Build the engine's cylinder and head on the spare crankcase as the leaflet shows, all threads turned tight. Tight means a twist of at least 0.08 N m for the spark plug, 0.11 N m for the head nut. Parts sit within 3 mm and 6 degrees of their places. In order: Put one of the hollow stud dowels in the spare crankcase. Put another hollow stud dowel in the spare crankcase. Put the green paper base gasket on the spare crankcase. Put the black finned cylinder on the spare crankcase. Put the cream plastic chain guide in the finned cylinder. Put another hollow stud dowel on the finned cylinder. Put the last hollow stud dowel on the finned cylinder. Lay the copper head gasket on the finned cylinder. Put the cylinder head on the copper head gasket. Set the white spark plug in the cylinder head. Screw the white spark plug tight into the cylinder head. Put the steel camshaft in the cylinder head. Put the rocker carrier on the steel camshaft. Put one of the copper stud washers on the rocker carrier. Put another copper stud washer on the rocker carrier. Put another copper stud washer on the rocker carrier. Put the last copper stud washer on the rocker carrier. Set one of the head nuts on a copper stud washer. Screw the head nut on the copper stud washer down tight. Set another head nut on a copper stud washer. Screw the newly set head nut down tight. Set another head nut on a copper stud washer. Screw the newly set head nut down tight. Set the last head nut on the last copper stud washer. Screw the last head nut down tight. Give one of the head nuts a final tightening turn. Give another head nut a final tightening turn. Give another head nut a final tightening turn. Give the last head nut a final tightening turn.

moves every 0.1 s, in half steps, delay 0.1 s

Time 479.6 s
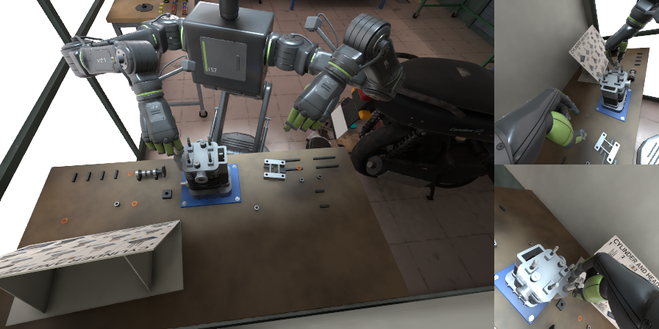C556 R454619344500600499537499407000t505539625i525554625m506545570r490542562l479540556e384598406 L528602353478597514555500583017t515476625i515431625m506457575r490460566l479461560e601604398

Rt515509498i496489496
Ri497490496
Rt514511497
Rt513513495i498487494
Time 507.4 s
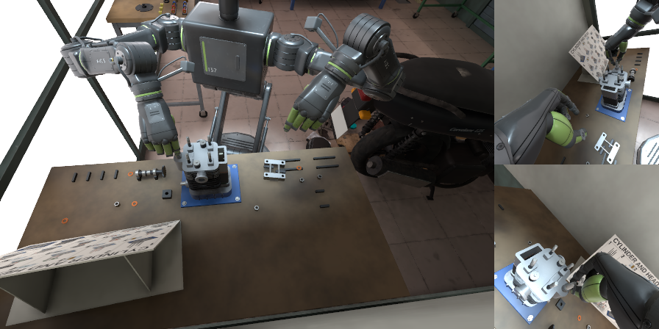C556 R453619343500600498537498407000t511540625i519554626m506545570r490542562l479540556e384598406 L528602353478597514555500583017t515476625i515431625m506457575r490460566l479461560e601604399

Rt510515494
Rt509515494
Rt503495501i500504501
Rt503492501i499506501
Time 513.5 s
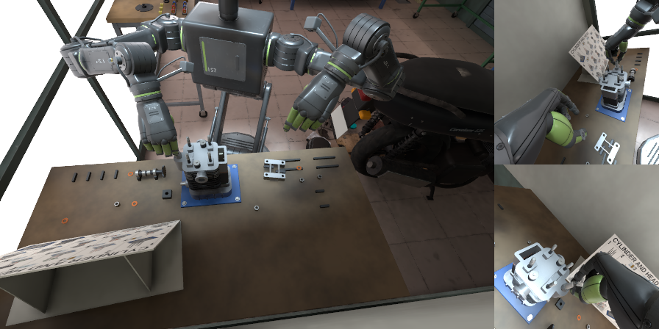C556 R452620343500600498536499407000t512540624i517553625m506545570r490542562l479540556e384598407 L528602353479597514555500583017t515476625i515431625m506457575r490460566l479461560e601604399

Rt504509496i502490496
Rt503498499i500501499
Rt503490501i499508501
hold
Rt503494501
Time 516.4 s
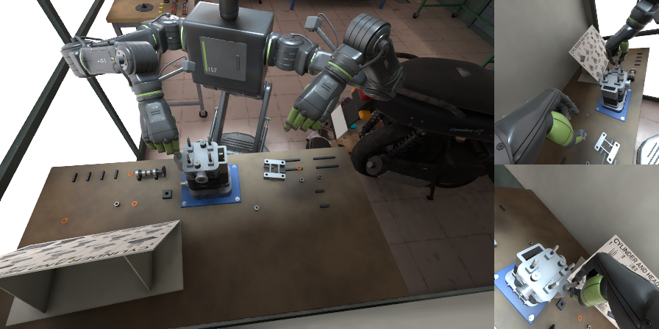C556 R453619344500600499537499407000t515535625i516556626m507544564r490541557l479541552e384598406 L528602353478597514555500583017t515476625i515431625m506457575r490460566l479461560e601604398

hold
hold
Rr500502499
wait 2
Ri502489496m500500501r500499501l500500501
Rt500497500i500503500m500500502r500498502
Rt499495500i501505500m500500503r500499503l500499502
Rt495497500i504504500l501499502
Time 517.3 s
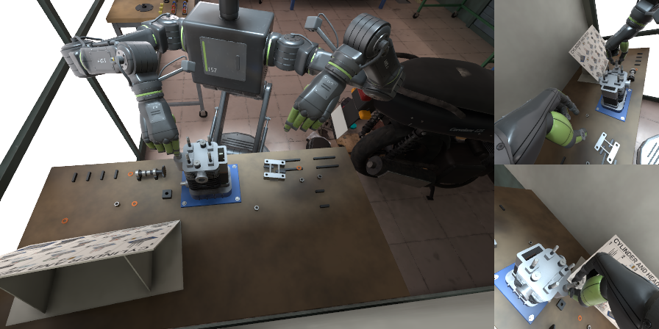C556 R454619344500600499537499407003t514534625i516557626m507545564r490541557l478542552e384598406 L528602353478597514555500583017t515476625i515431625m506457575r490460566l479461560e601604398

Rt492501500i508500500m500500502r500500502l501499502
Rt490504500i509496500m500499502r500499502
Rt493506500i506494500l500500501
Rt501508500i501492499m500500502r500500502l500500501
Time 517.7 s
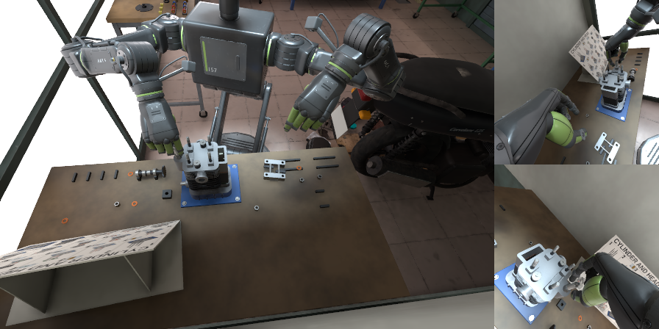C556 R454620344500600499537499407002t505534625i525557626m507545567r490541560l479540554e384598406 L528602353478597514555500583017t515476625i515431625m506457575r490460566l479461560e601604398

Rt509513498i495487496l500500501
Rt514516497i494483494
Rt514508498i495488496
Rt514508498l501500501
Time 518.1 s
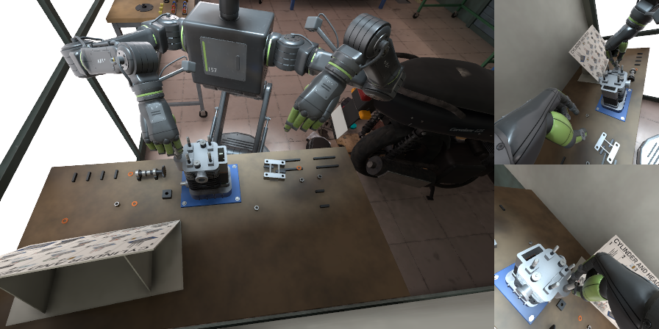C556 R454620343500600498537499407000t508541625i525551626m507545568r490541562l478540555e384598406 L528602353478597514555500583017t515476625i515431625m506457575r490460566l479461560e601604398

Rt513509497i495488494m500500501
Rt513512496
Rt512514495
Rt511516494i499485493r500500501
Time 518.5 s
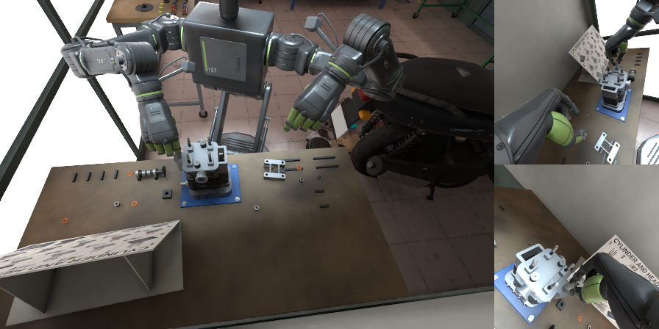C556 R453620343500600498537498407000t511537625i520554626m507545569r490541562l479540556e384598406 L528602353478597514555500583017t515476625i515431625m506457575r490460566l479461560e601604398

Rt510517493i499484493
Rt510518493i500483493
hold
Rt502497500i499503500
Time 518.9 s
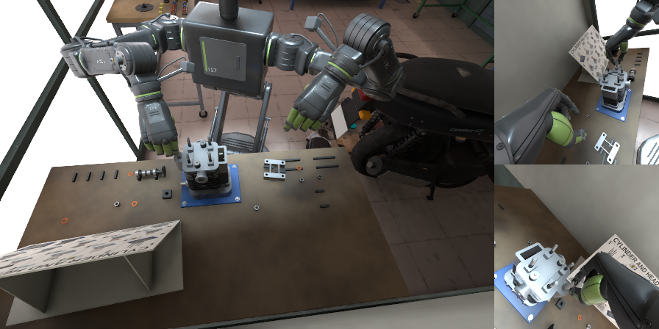C556 R453620343500600499537499407000t514538625i516554626m507545569r490541563l479540556e384598407 L528602353478597514555500583017t515476625i515431625m506457575r490460566l479461560e601604399

Rt502494500i499506500
Rt501493500i499507500
Rt499496500i502504500
Rt493500500i506501500
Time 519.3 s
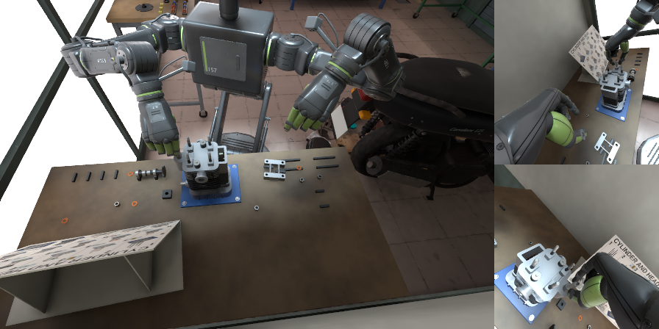C556 R454619344500600499537499407006t515532625i516559626m507545569r490541563l479540556e384598406 L528602353478597514555500583017t515476625i515431625m506457575r490460566l479461560e601604399

Rt490504500i510497500
Rt490506500i509495500
Rt497507500i504493500
Rt506511499i497488497
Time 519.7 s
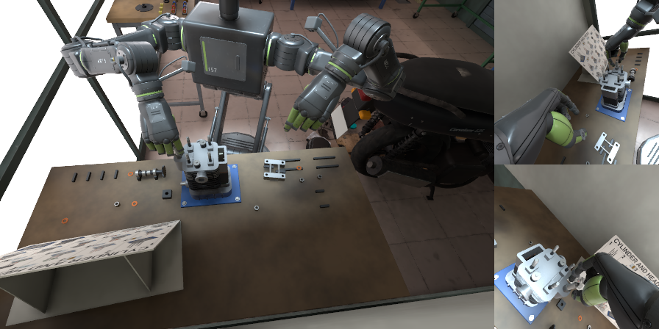C556 R454620344500600499537499407001t504535625i526557626m507545569r490541563l479540556e384598406 L528602353478597514555500583017t515476625i515431625m506457575r490460566l479461560e601604398

Rt513515498i494484495
Rt515510499
Rt514509498i495489496
Ri495488495
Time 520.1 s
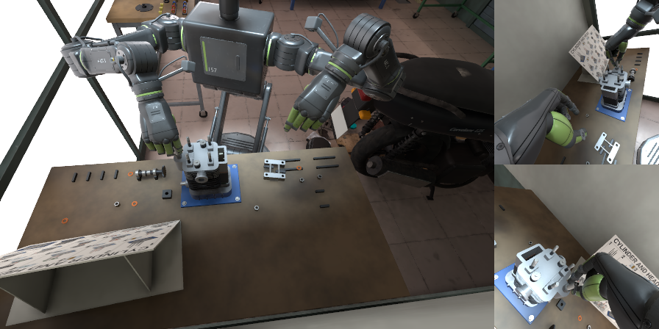C556 R453619343500600498537498407000t509540625i525552626m507545569r490541563l479540556e384598406 L528602353478597514555500583017t515476625i515431625m506457575r490460566l479461560e601604398

Rt513511496i496487494
Rt512514495
Rt511516494i498485493
Rt511517494i498484493
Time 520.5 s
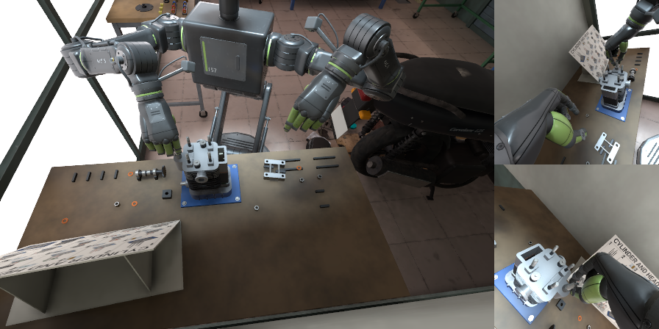C556 R453619343500600498537498407000t511538625i521554626m507545569r490541563l479540556e384598406 L528602353478597514555500583017t515476625i515431625m506457575r490460566l479461560e601604398

Rt510517493
Rt510518493
Rt504498500i498502500
Rt504496500i497504500
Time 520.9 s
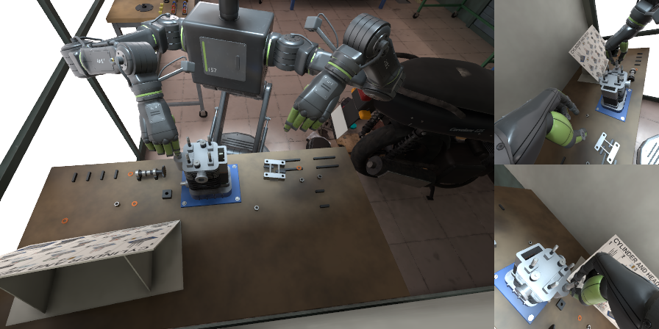C556 R453620343500600499537499407000t512537625i518554626m507545569r490541563l479540556e384598406 L528602353478597514555500583017t515476625i515431625m506457575r490460566l479461560e601604399

Rt503494500i497506500
Rt501496500i500504500
Rt496499500i505502500
Rt491502500i509498500
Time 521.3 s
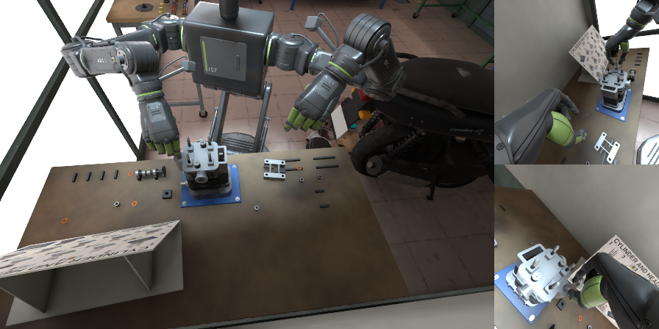C556 R454620344500600499537499407007t514531625i516560626m507545569r490541563l479540556e384598406 L528602353478597514555500583017t515476625i515431625m506457575r490460566l479461560e601604399

Rt490505500i510495500
Rt494507500i506494500
Rt502510499i499491498
Rt510514498i494485495
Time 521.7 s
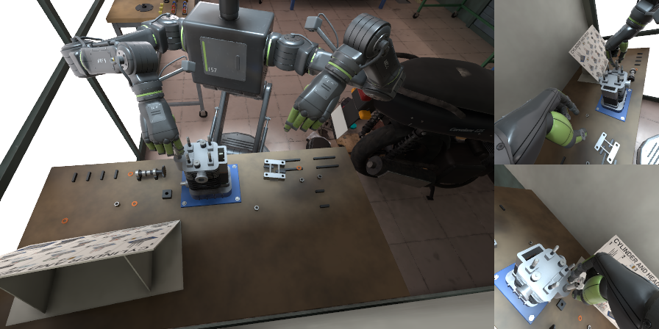C556 R454620344500600499537499407000t504536625i527555626m507545569r490541563l479540556e384598406 L528602353478597514555500583017t515476625i515431625m506457575r490460566l479461560e601604398

Rt514515497i494483494
Rt514509499i495489496
Rt514509498i495488495
Rt513510497i494487494
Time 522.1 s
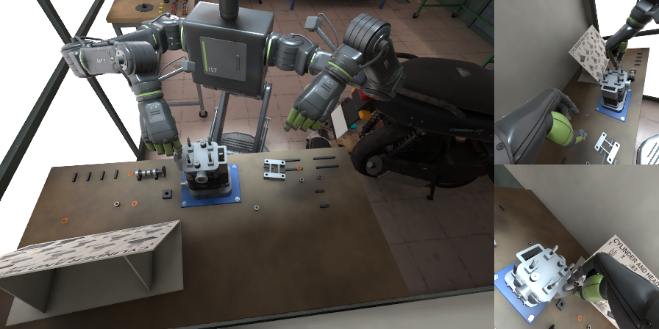C556 R453619343500600498537498407000t509539625i524553626m507545569r490541563l479540556e384598406 L528602353478597514555500583017t515476625i515431625m506457575r490460566l479461560e601604398

R500500503t512513495i497486493
Rt512515494
Rt512517493
Rt510518493i501485493
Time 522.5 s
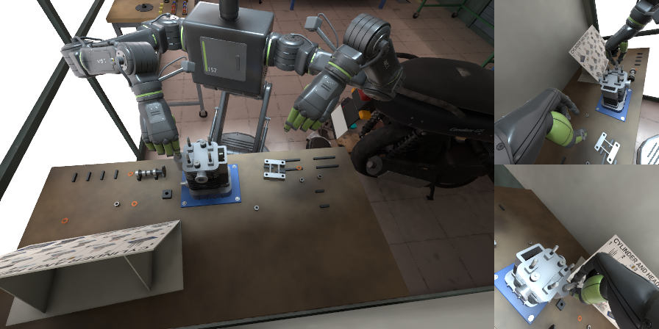C556 R453620343500600499537499407000t512536625i518554626m507545569r490541563l479540556e384598406 L528602353478597514555500583017t515476625i515431625m506457575r490460566l479461560e601604398

Ri502484493
hold
Rt502497500i498503500
Rt502494500i496506500
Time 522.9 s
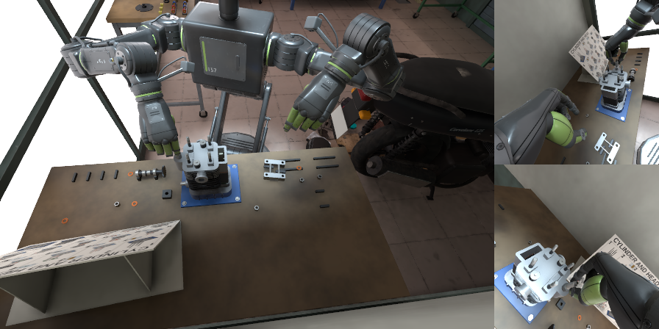C556 R453620343500600499537499407000t513537625i520555626m507545569r490541563l479540556e384598406 L528602353478597514555500583017t515476625i515431625m506457575r490460566l479461560e601604399

hold
Rt498497500i502503500
Rt492501500i507500500
Rt489504500i510496500
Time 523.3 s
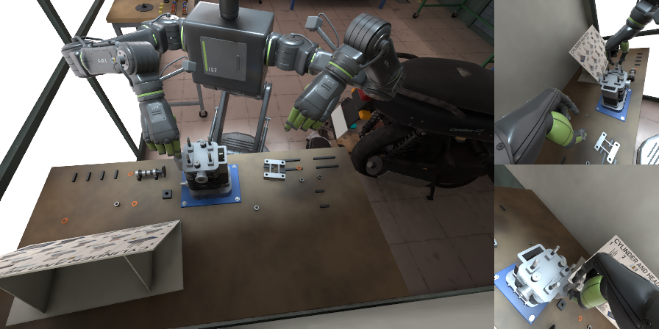C556 R454620344500600499537499407006t513531625i517560626m507545569r490541563l479540556e384598406 L528602353478597514555500583017t515476625i515431625m506457575r490460566l479461560e601604399

Rt491506500i508495500
Rt499508500i502492499
Rt508512499i496488497
Rt514516497i494484495
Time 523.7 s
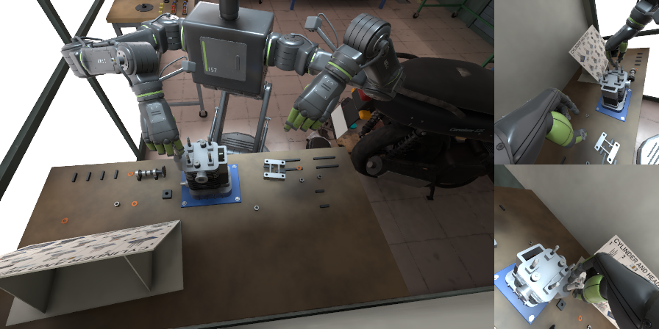C556 R454620344500600499537499407000t505538625i526553625m507545569r490541563l479540556e384598406 L528602353478597514555500583017t515476625i515431625m506457575r490460566l479461560e601604398

Rt515509498i495488496
Rt514509498i496489496
Rt514510497i497488495
Rt513512496i498487494
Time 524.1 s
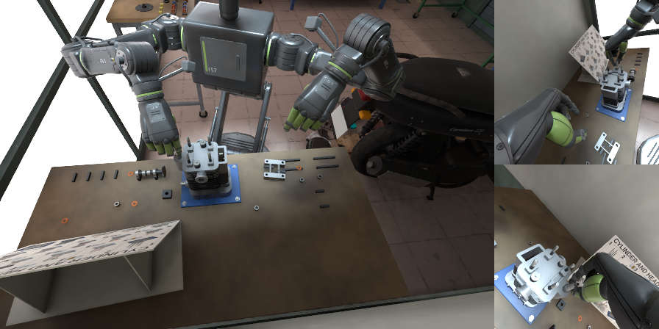C556 R454619343500600498537498407000t509538625i522553626m507545569r490541563l479540556e384598406 L528602353478597514555500583017t515476625i515431625m506457575r490460566l479461560e601604398

Rt512514495
Rt512515494i497485493
Rt511516494i497484493
Rt511517494
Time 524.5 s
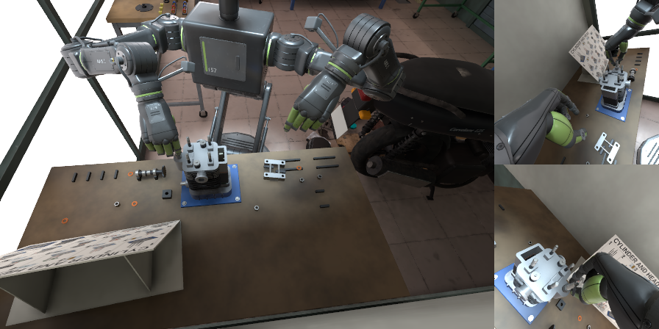C556 R453620343500600498537498407000t510538625i520554626m507545569r490541563l479540556e384598406 L528602353478597514555500583017t515476625i515431625m506457575r490460566l479461560e601604398

hold
Rt504498500i499502500
Rt503495500i499506500
Rt503493500i499507500
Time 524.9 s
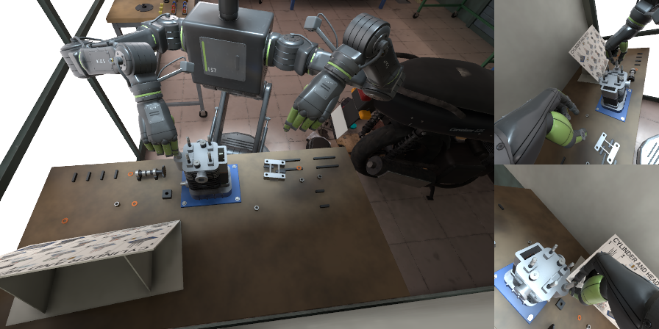C556 R453620343500600499537499407000t513536625i516555626m507545569r490541563l479540556e384598407 L528602353479597514555500583017t515476625i515431625m506457575r490460566l479461560e601604399

Rt500495500i501505500
Rt494499500i505501500
Rt490503500i509497500
Rt490506500i510495500
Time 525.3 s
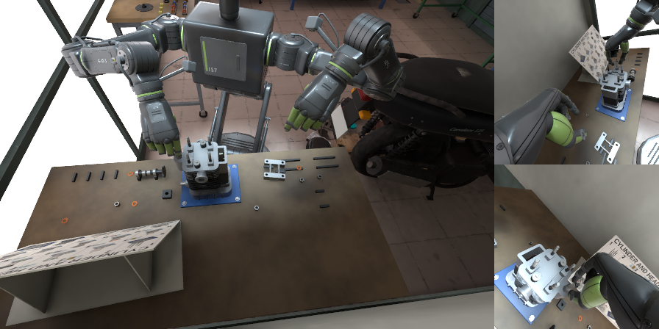C556 R454620344500600499537499407007t511531625i519560626m507545569r490541563l479540556e384598406 L528602353478597514555500583017t515476625i515431625m506457575r490460566l479461560e601604399

Rt495507500i505494500
Rt504511499i498490498
Rt512515497i494485495
Rt514515497i494484494
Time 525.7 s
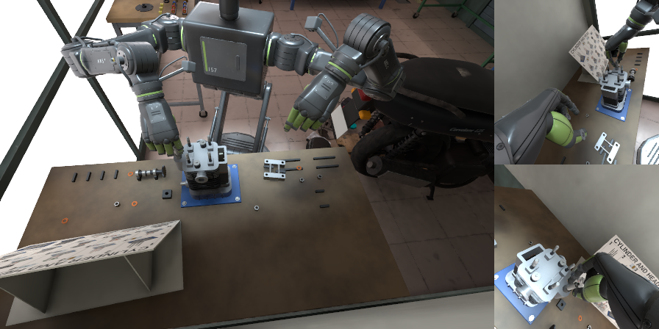C556 R454620344500600499537499407000t506540625i525552625m507545569r490541563l479540556e384598406 L528602353478597514555500583017t515476625i515431625m506457575r490460566l479461560e601604398

Rt514508498i496489496
Ri497490496
Rt514510497i499490496
Ri499489496
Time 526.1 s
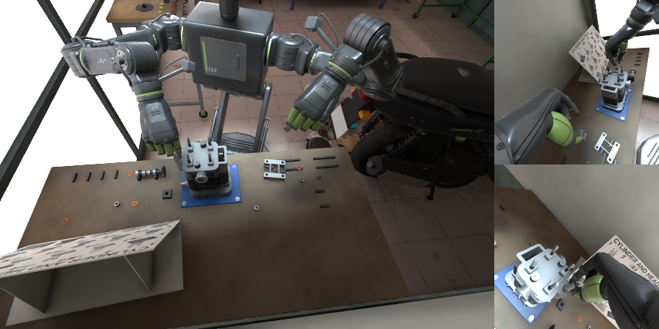C556 R454620343500600498537498407000t509538625i521554626m507545569r490541563l479540556e384598406 L528602353478597514555500583017t515476625i515431625m506457575r490460566l479461560e601604398

Rt512513496i499488495
Ri498487494
Rt510514496i498486494
Rt510514495
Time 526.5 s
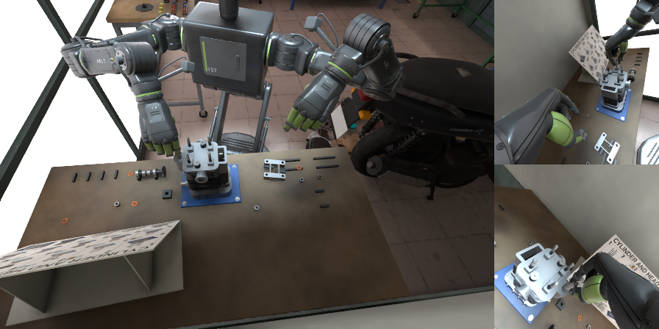C556 R453620343500600498537499407000t512537625i520554626m507545569r490541563l479540556e384598406 L528602353478597514555500583017t515476625i515431625m506457575r490460566l479461560e601604398

Ri500487495
Rt505513496i501488495
Rt499503499i502498498
Rt496496500i503504500
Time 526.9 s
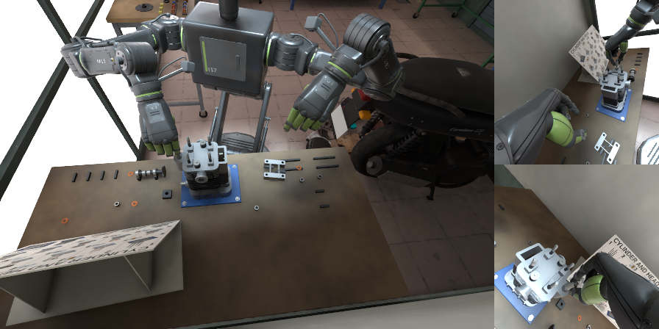C556 R453620343500600498537499407000t512537625i520555626m507545569r490541563l479540556e384598406 L528602353478597514555500583017t515476625i515431625m506457575r490460566l479461560e601604399

Rt497495500
Rt500495500i499504500
Rt504496500i497503500
Rt506498500i495502500
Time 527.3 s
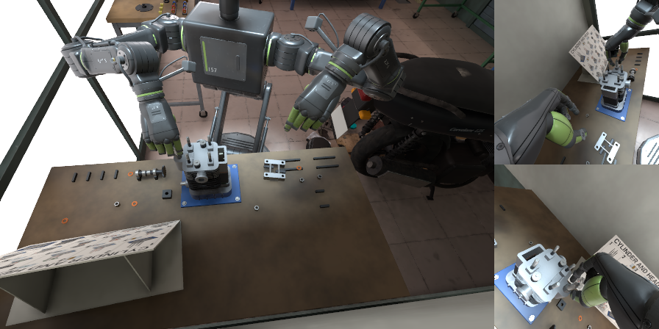C556 R454620344500600499537499407005t509532625i521559626m507545569r490541563l479540556e384598406 L528602353478597514555500583017t515476625i515431625m506457575r490460566l479461560e601604399

Rt499500500i501500500
Rt501501500i499501500m500499502r500500501l500500501
Rt502501500i497502500m499499504r500500502l500499503
Rm499499504
Rt502508500i498495500m500499503r500499503l500499502
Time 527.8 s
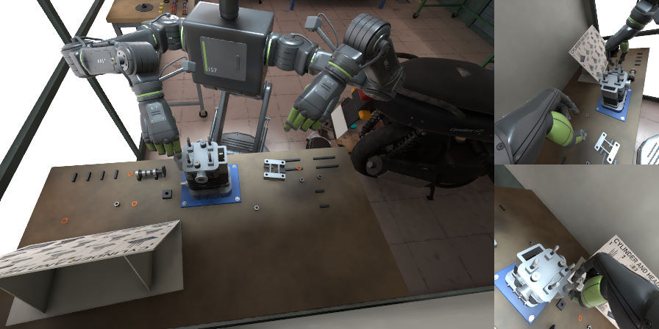C556 R454620344500600499537499407006t513532625i518561626m507544571r490541564l479540558e384598406 L528602353478597514555500583017t515476625i515431625m506457575r490460566l479461560e601604398

Rr500499502
Rt501502499i501493499
Ri501493500
Rt501511497i501493498r500500499
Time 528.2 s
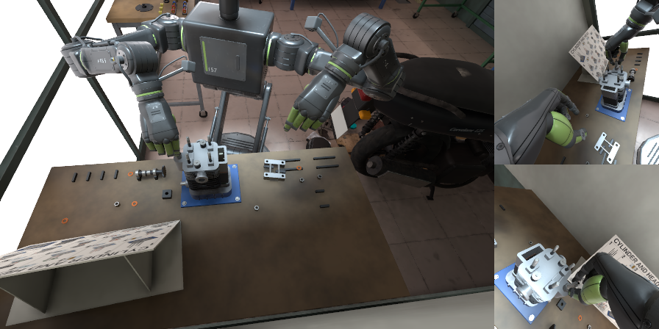C556 R454620344500600499537499407001t514535626i516558626m506543574r490540566l479539560e384598406 L528602353478597514555500583017t515476625i515431625m506457575r490460566l479461560e601604398

Rt502519495i502488495m500500497r500500497l500500498
Rt503525492i503483492l501500497
Rt503523492m500500497r500500497
Rm500500497r500500497l501501497
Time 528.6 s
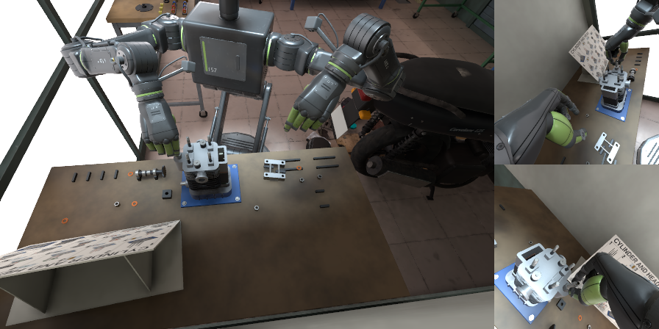C556 R453620344500600499537499407000t514536625i516556626m507543572r490540564l479539558e384598406 L528602353478597514555500583017t515476625i515431625m506457575r490460566l479461560e601604398

Rt503521493m500500497
Rm500500497r500500497l500500498
Rm500500497r500500497l500500498
hold
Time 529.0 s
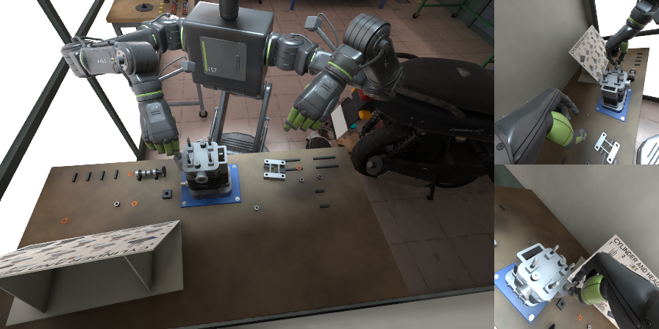C556 R453620344500600499537499407000t514537625i516556626m507543569r491540561l479540555e384598406 L528602353478597514555500583017t515476625i515431625m506457575r490460566l479461560e601604398

Rm500500497r499501497l500501498
hold
Rt503521492m500500497l500501498
hold
Rm500501498r500501499l500501499
hold
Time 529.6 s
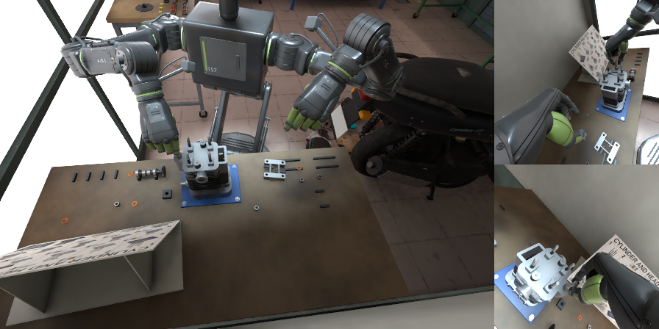C556 R453620344500600499537499407000t514537625i516556626m507544564r490541557l478541551e384598406 L528602353478597514555500583017t515476625i515431625m506457575r490460566l479461560e601604398

hold
Rr500502499
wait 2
Rt502511496i502490496m500500501r500499501l500500501
Rt500497500i501503500m500500502r500498502
Rt498496500i501505500m500500503r500499503l500499502
Rt496498500i504503500r500499503l501499502
Rt492502500i507500500m500500502l501499502
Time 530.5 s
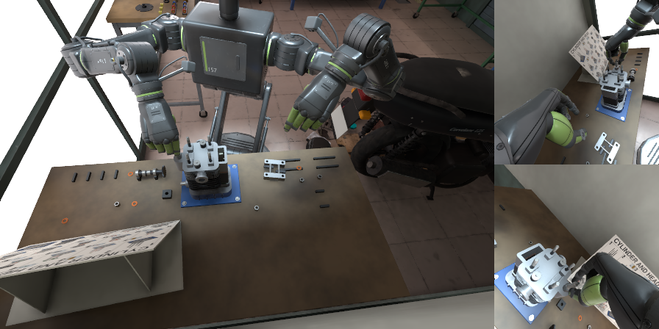C556 R454620344500600499537499407003t513534625i517558625m507545565r490542558l478542552e384598406 L528602353478597514555500583017t515476625i515431625m506457575r490460566l479461560e601604398

Rt491505500i508496500m500500502r500500502
Rt494506500i506494500l500500501
Rt502508499i501492499m500500502l500500501
Rt510513498i495487496r500500501
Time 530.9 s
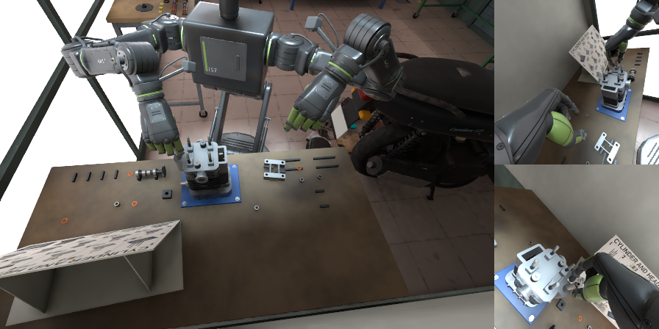C556 R454620344500600499537499407001t504535626i525557626m507545567r490541560l478541554e384598406 L528602353478597514555500583017t515476625i515431625m506457575r490460566l479461560e601604398

Rt515515497i494484494
Rt515508499i495489496l501500501
Rt515509498i497490496m500500501
Rt514510497i497489495r500500501
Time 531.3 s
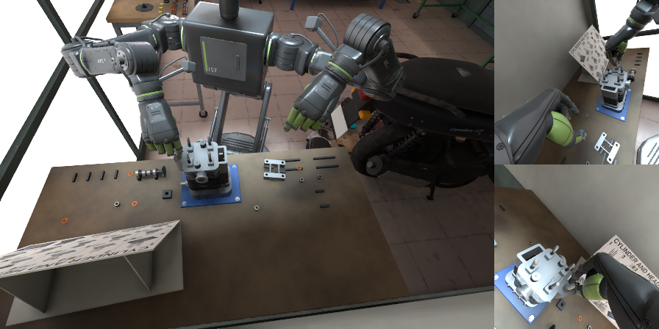C556 R454620343500600498537498407000t508540625i523553626m507545569r490541561l478540555e384598406 L528602353478597514555500583017t515476625i515431625m506457575r490460566l479461560e601604398

Rt513513496i498487495
Rt512515495i498486494
Rt512517494i498485493
Ri499484493
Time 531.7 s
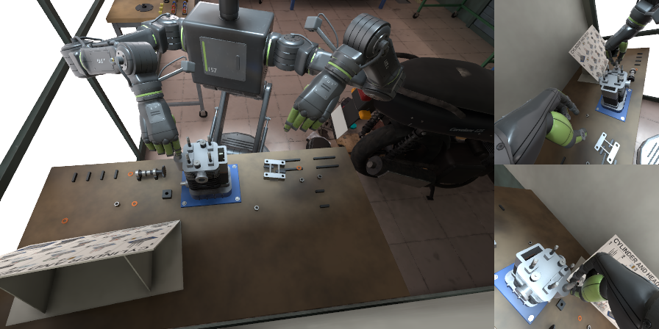C556 R453620343500600498537498407000t511538626i521555626m507545570r490541562l479540556e384598406 L528602353478597514555500583017t515476625i515431625m506457575r490460566l479461560e601604398

Rt510518493
Rt510519493i501483493
Rt503499500i496502500
Rt503495500i496505500
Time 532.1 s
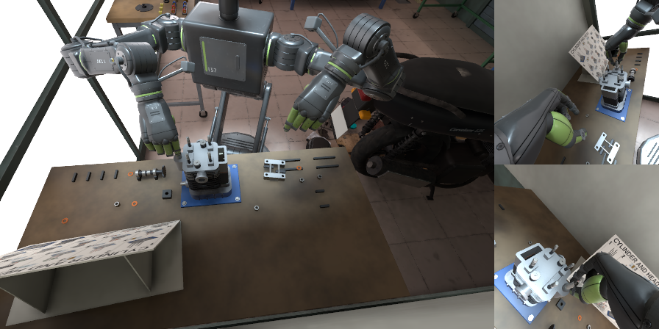C556 R453620343500600499537499407000t512538625i520555626m507545570r490541562l479540556e384598406 L528602353478597514555500583017t515476625i515431625m506457575r490460566l479461560e601604399

Rt503495500i497506500
Rt500497500i501503500
Rt494501500i506500500
Rt491504500i509496500
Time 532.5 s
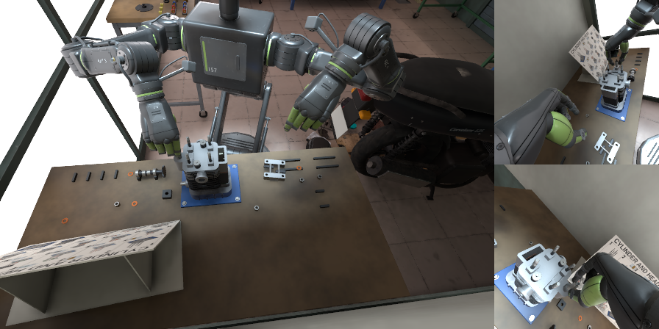C556 R454620344500600499537499407005t513532625i517560626m507545570r490541562l479540556e384598406 L528602353478597514555500583017t515476625i515431625m506457575r490460566l479461560e601604399

Rt491506500i508495500
Rt497507500i503493499
Rt506511499i497489497
Rt514515498i494485495
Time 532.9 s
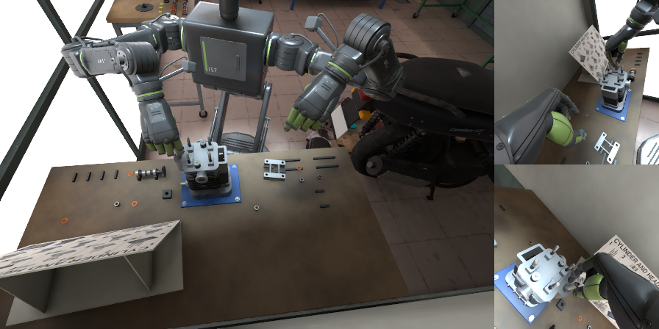C556 R454620344500600499537499407000t504539625i526554626m507545570r490541562l479540556e384598406 L528602353478597514555500583017t515476625i515431625m506457575r490460566l479461560e601604398

Rt516509499i495489496
Rt515509498i496490496
Rt514511497
Rt512513496i498488495
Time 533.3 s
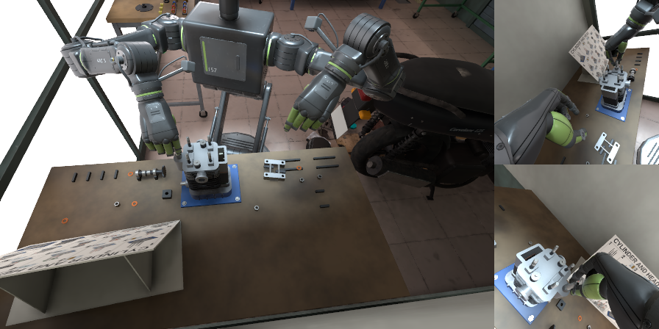C556 R453619343500600498537498407000t510538626i521554626m507545570r490541562l479540556e384598406 L528602353478597514555500583017t515476625i515431625m506457575r490460566l479461560e601604398

Rt511515495i498487494
Rt511517494i499485493
Rt510518493
Rt509519493i501484493
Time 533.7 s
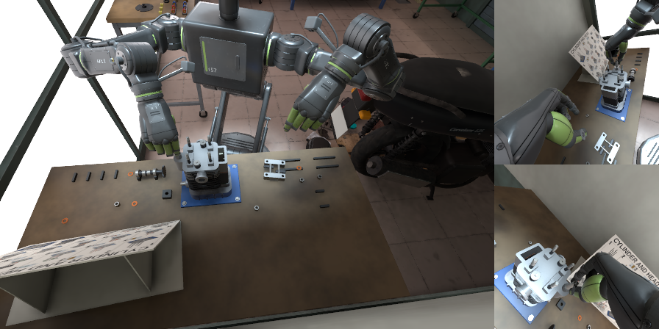C556 R453620343500600499537499407000t512537626i518555626m507545570r490541562l479540556e384598406 L528602353478597514555500583017t515476625i515431625m506457575r490460566l479461560e601604398

Ri501483493
Rt502500500i497501500
Rt502497500i497504500
Rt502495500i497506500
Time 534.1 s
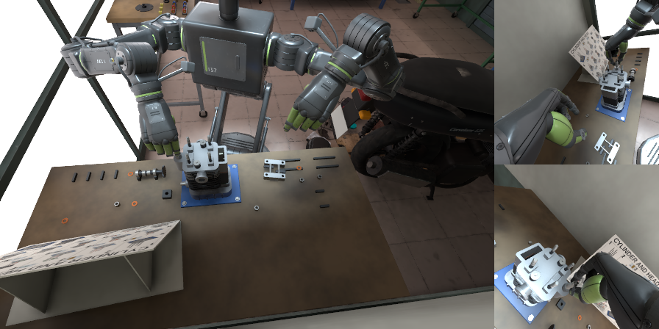C556 R453620343500600499537499407000t512536625i518556626m507545570r490541562l479540556e384598406 L528602353478597514555500583017t515476625i515431625m506457575r490460566l479461560e601604399

Rt501497500i500504500
Rt496499500i505502500
Rt491503500i508498500
Rt490506500i509495500
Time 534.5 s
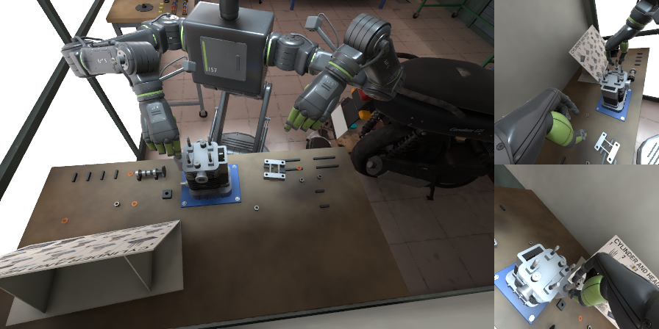C556 R454620344500600499537499407005t511532626i519560626m507545570r490541562l479540556e384598406 L528602353478597514555500583017t515476625i515431625m506457575r490460566l479461560e601604399

Rt495507499i506494499
Rt504510499i500491498
Rt512514498i495486496
Rt514515497i494484494
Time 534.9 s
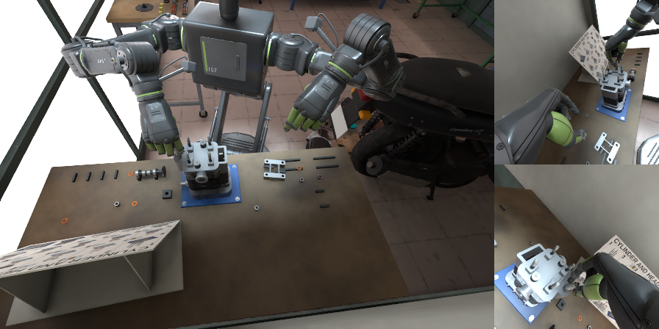C556 R454620344500600499537499407000t506540625i525553625m507545570r490541562l479540556e384598406 L528602353478597514555500583017t515476625i515431625m506457575r490460566l479461560e601604398

Rt515509498i495489496
hold
Rt514511497
Rt513514496
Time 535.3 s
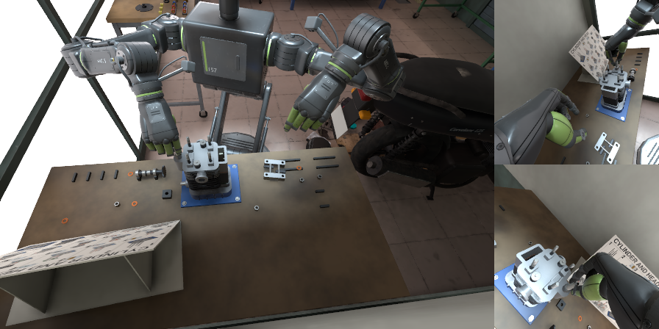C556 R454619343500600498537498407000t510539626i521554626m507545570r490541562l479540556e384598406 L528602353478597514555500583017t515476625i515431625m506457575r490460566l479461560e601604398

Rt512515495i498486494
R501500504t511517494i498485493
Rt511518493i500484493
Ri502485494
